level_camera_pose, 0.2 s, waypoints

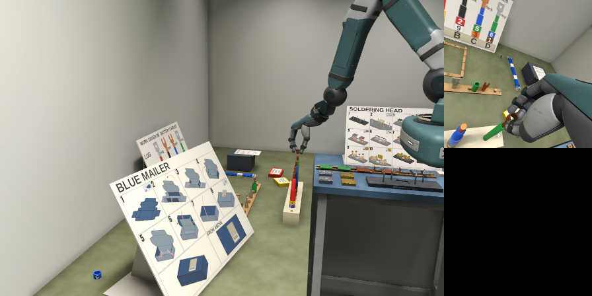R 280 340 1320, -8 99 -7, -60 0 80, 10, tips 15 35 124, 24 60 125, 6 60 124. Base. Camera 1339, 0 25 97, 100 0 0
R570585580492599493440500580010t500500500i500500500m500500500 B500500500

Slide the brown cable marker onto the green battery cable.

R570587580492599493439500580000t501510497i499494498m500495498
